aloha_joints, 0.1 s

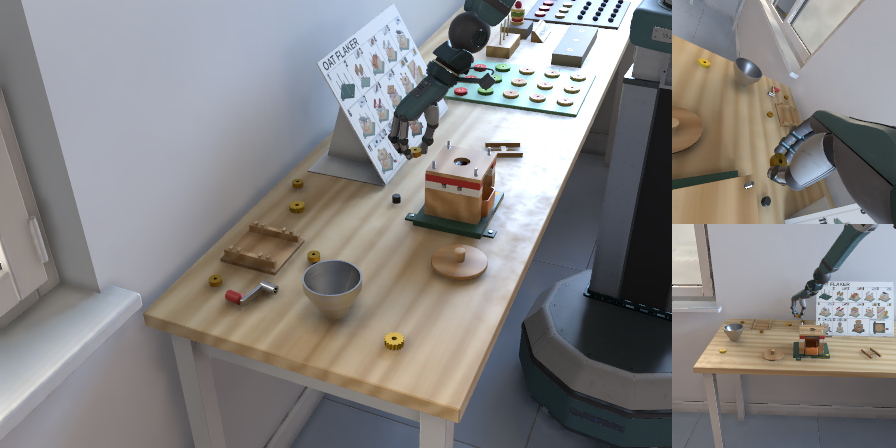R joints 37 50 92 0 0, 585 -374 160, 1 -1 -100, 80 -60 1, 16, tips 15 30 124, 21 63 126, 4 61 125. Torso joints 756. Base. Camera 1769 201 849, -70 -46 -54, -52 85 -5
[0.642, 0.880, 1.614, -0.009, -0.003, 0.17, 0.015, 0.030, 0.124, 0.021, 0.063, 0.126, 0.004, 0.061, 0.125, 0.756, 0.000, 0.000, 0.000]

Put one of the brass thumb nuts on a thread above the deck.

[0.627, 0.811, 1.728, -0.044, -0.001, 0.02, 0.016, 0.044, 0.121, 0.020, 0.053, 0.123, 0.004, 0.057, 0.124, 0.756, 0.000, 0.000, -0.001]
